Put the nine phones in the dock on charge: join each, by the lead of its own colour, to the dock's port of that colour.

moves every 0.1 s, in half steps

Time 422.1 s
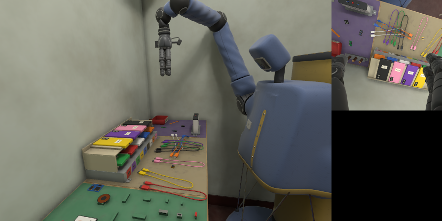C513 R499499468500600499498499400152t500408677i515590678m485590678e586425542

R503498497
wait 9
B499502499
B497507497
B494513493
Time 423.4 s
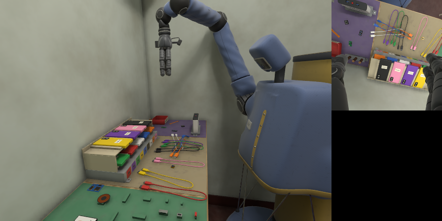C513 R500499468500600499497499400152t500408677i515590678m485590678e586425541

B491520490
B488526487
B485532484
B482538481
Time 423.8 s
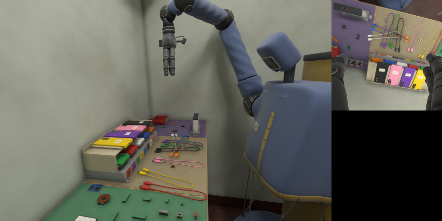C513 R506499462500600499494499400152t500408677i515590678m485590678e595425531

B481543479
R501498498 B479549476
B477553474
B475556472
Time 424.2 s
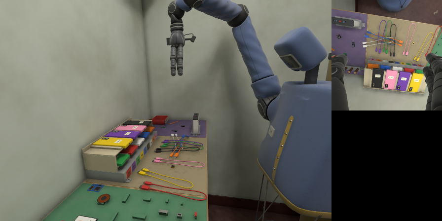C513 R515499451499600499486499401152t500408677i515590678m485590678e610425513

B473559470
B472562469
B472564468
B472565468
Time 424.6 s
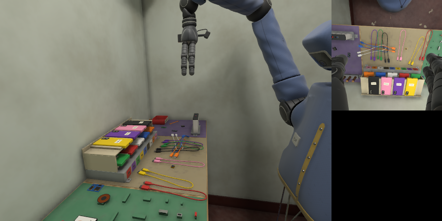C513 R528499435499600499477499403152t500408677i515590678m485590678e627425489

B472566468
B472564468
B472563469
B473561470
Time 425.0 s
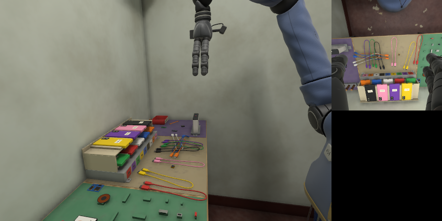C513 R538499418499600499468499405152t500408677i515590678m485590678e643425461

B475557472
B476555473
B477552474
B479547476
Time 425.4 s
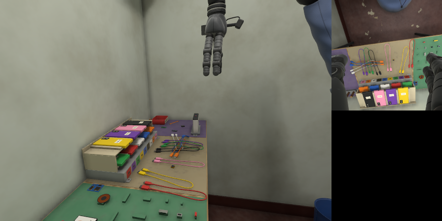C513 R546499402499600499460499408152t500408677i515590678m485590678e654425437

B481542479
B484536482
B486530485
B489525488
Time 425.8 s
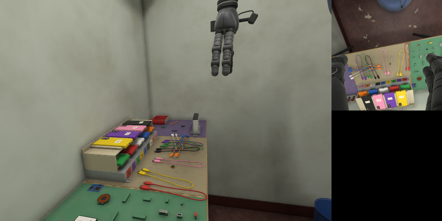C513 R551499391499600499454499411152t500408677i515590678m485590678e661425420

B492518491
B495511494
B497505498
hold
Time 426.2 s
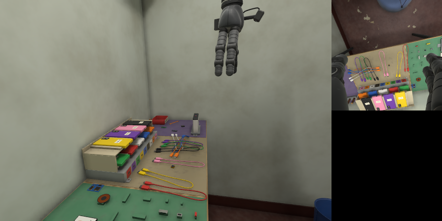C513 R552499387499600499453499412152t500408677i515590678m485590678e663425414

hold
hold
hold
hold
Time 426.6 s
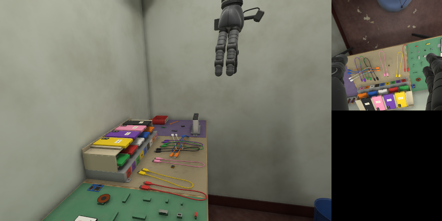C513 R552499387499600499453499412152t500408677i515590678m485590678e662425413

hold
hold
Re497498512
R501500498
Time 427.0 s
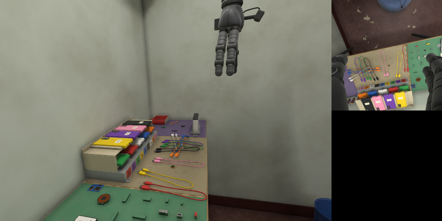C513 R552499387499600499453499412152t500408677i515590678m485590678e662425415

Re497494518
Re496492520
R502496496e495490522
Re495492522
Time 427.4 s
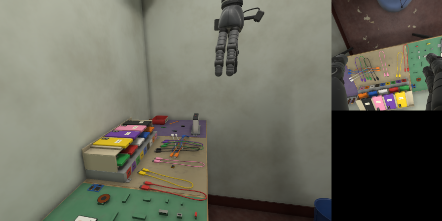C513 R552499387499600499453499412152t500408677i515590678m485590678e662423417

Re495490522
Re495490524
Re494488526
Re494486526
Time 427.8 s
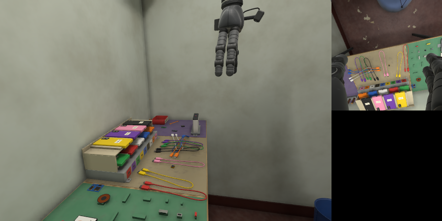C513 R552499387499600499453499412152t500408677i515590678m485590678e661420421

Re493486527
Re492486529
Re493484527
R502500496e491482527
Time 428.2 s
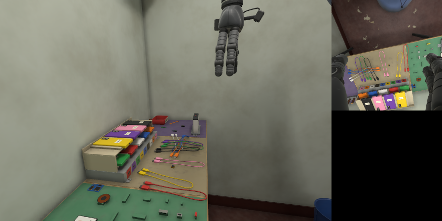C513 R552499387499600499453499412152t500408677i515590678m485590678e659416426

Re490482528
Re490482530
Re490480528
Re489478528
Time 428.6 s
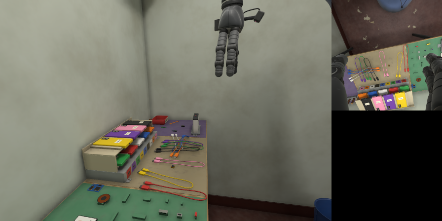C513 R552499387499600499453499412152t500408677i515590678m485590678e657411431

Re489478528
Re489480528
Re489480528
Re487480525
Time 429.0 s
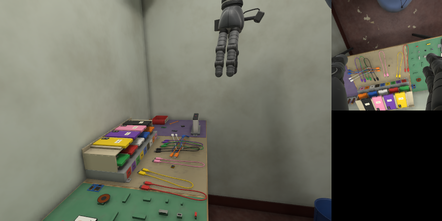C513 R552499388499600499453499412152t500408677i515590678m485590678e654406436

R502496496e488480523
Re488480523
Re488480523
Re487478521
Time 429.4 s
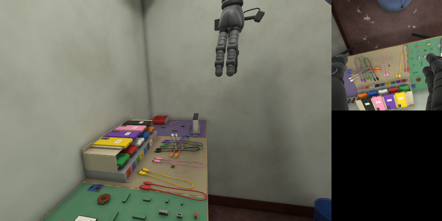C513 R552499387499600499453499412152t500408677i515590678m485590678e652400440

Re487480521
Re487480521
R503496497e487478521
Re485478520
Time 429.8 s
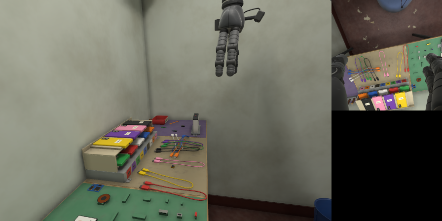C513 R552499387499600499452499412152t500408677i515590678m485590678e649395444

Re484480517
Re484480517
Re484478517
Re484476517
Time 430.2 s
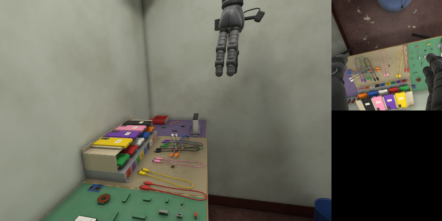C513 R552499388499600499452499412152t500408677i515590678m485590678e645389447

Re484478517
Re484480517
R502496496e485480515
Re485480515
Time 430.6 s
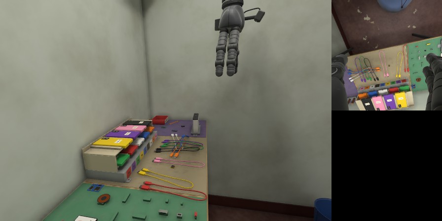C513 R552499387499600499453499412152t500408677i515590678m485590678e641384449

Re483480515
Re483478515
R502496496e483478515
Re483480515
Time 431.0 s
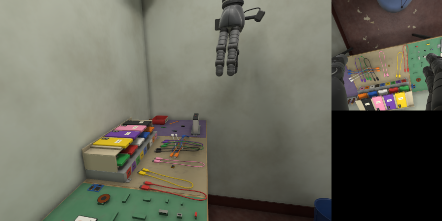C513 R552499387499600499453499412152t500408677i515590678m485590678e637379451

Re484480513
Re482480512
Re482482512
Re485484511
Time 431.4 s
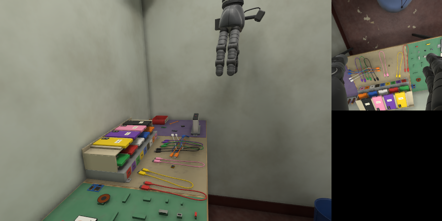C513 R552499387499600499452499412152t500408677i515590678m485590678e633373453

Re487488510
Re490490509
R502494496e492490510
Re490490509
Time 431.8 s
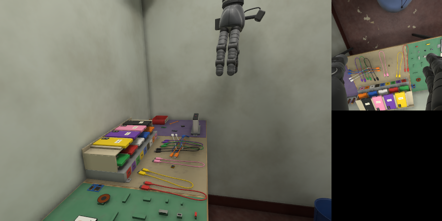C513 R552499387499600499452499412152t500408677i515590678m485590678e630370454

Re490492509
Re492494508
Re495496507
Re495496507
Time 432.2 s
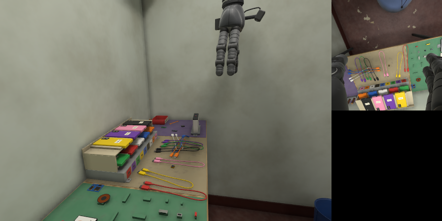C513 R552499387499600499452499412152t500408677i515590678m485590678e628368455

hold
Re497498507
hold
hold
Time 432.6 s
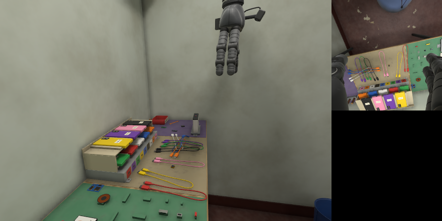C513 R552499387499600499452499412152t500408677i515590678m485590678e627367455

hold
hold
hold
R492514514500496500500t500502500i500498500m500498500
R482534534499494497500t500511500i500489500m500489500
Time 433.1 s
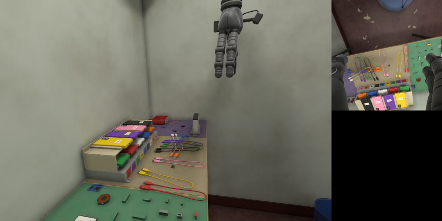C513 R551502390499600499454499411152t500410677i515588678m485588678e626368456

R471552555499492497500t500512500i500488500m500488500e483538525
R463566569499488497500t500510499i500489499m500489499e479544526
R460574575499488497500t500508499i500490499m500490499e474550526
R460576576501488498500t500506500i500491500m500491500e473554523
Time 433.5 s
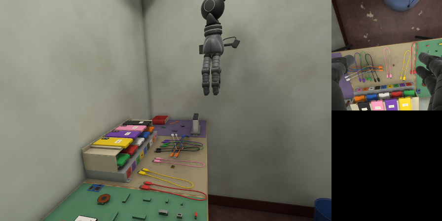C513 R543517406503600498462499408126t500424676i515572678m485572678e622377461

R460576576501488498500t500506500i500495500m500495500e472554521
R459576578501488498500t500501500i500499500m500499500e469554517
R457574577501488498500t500504502i500492501m500492501e467552512
R457574577501488498500t500499500i500499500m500499500e464554509
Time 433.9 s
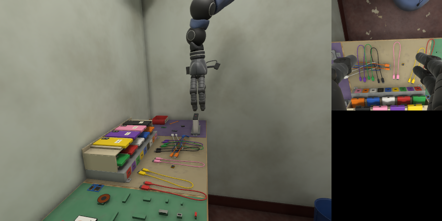C513 R534535425506600497471499404116t500428678i515566678m485566678e615388464

R458574576501488498500t500504500i500497500m500497500e466556510
R460568570501488498500t500501499i500502500m500502500e471576523
R467556558502490501500t500506500i500496500m500496500e483594536
R476542542502494501500t500500499i500502500m500502500e494588536
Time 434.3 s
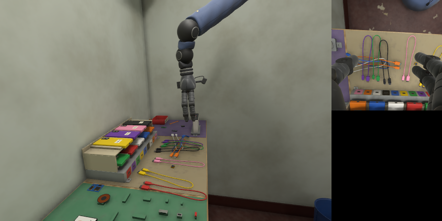C513 R526549440509600497478499402111t500432677i515565678m485565678e609404469

R489522521e497558523
hold
R500494496
hold
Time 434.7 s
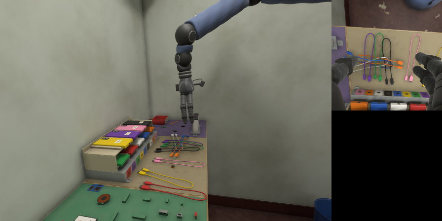C513 R525551442508600498479500402115t500430676i515568678m485568678e609411472

hold
R501498498
hold
R502496494
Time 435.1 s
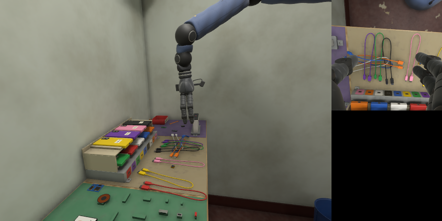C513 R525551442508600498479500402115t500430676i515568678m485568678e609411472

hold
hold
hold
R492492492500500504500t500505501i500498500m500498500e502510505
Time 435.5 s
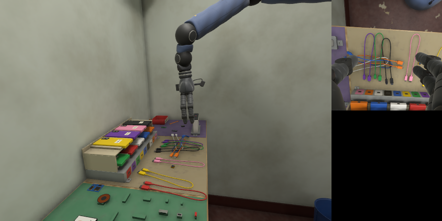C513 R525551441508600498479500402115t500430676i515568678m485568678e609410472

R485486489502500510500t500513501i500489500m500489500e508516512
R481484488504500512500e511520515
R484486487502500512500t500508500i500489500m500489500e511522515
R482488486502500512500t500504500i500489500m500489500
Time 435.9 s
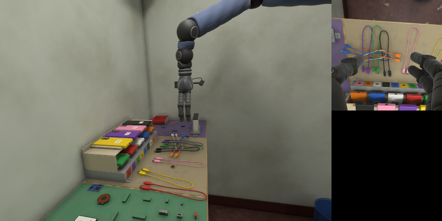C513 R520548439500600500479500402091t500443677i515556678m485556678e612413475

R482488486502500512500t500503500i500489499m500489499
R481488488502500512500t500505500i500488494m500488494
R482488486502500512500t500507499i500488487m500488487
R480488485504500512500t500510495i500487483m500487483
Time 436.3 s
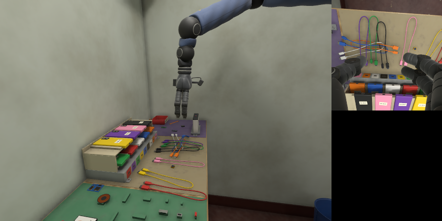C513 R516546437491600502479500402067t500449676i515539669m485539669e613413476

R479490487504500512500t500511489i500489488m500489488
R481490488502500512500t500512485i500490494m500490494
R482492486502500512500t500512487i500490499m500490499
R482492486503500514500t500509492i500489500m500489500
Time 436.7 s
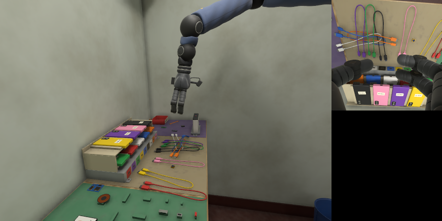C513 R511545435482598504479500402038t500465660i515526660m485526660e613413476

R482492486504500512500t500506497i500495500m500495500
R480492485502498512500t500505499i500495500m500495500
R478494484501498513500t500506500
R481494488503500514500t500506500
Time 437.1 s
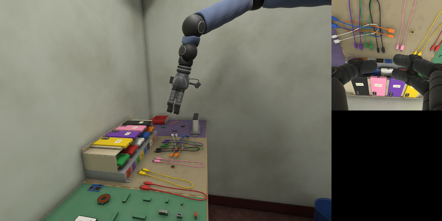C513 R506544432473596505479500402025t500472659i515520660m485520660e614415477

R482494486504500512500t500505500e496504498
R480494485504500512500t500505500e496504498
R478496484503500514500t500501499i500499499m500499499e497508501
R480496485501500513500t500504498i500496498m500496498e500514504
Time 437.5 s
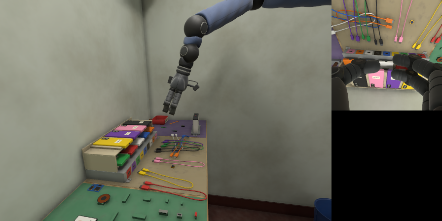C513 R501544430464593508479500402020t500477658i515519660m485519660e613415476

R483496489502500512500t500502500i500501500m500501500
R489498491i500501501m500501501
R498496495501500503500i500502501m500502501
hold
